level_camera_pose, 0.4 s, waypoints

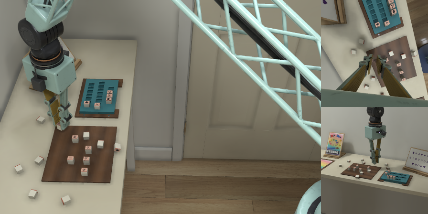R -298 966 927, 0 100 1, 86 1 -51, 17. Base. Camera 1035, 1 70 71, 100 -1 0
R425742482500600501586501449017 B500500500

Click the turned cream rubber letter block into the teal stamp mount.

R436740507500600500598500483009
